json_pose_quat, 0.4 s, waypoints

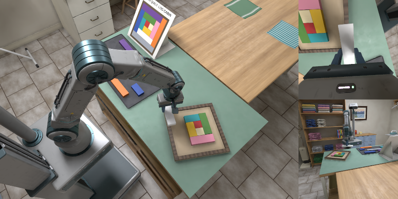R 463 -218 121, 0 1 -100, -82 57 1, 39. Base. Camera 64 -461 973, 38 35 -86, 69 -73 1
{"arm": {"position": [0.463, -0.218, 0.121], "rotation": [0.000, -0.466, 0.885, 0.003], "gripper": 0.039}, "base": [0.000, 0.000, 0.000]}

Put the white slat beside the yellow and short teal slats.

{"arm": {"position": [0.459, -0.311, 0.122], "rotation": [0.000, -0.446, 0.895, -0.003], "gripper": 0.034}}
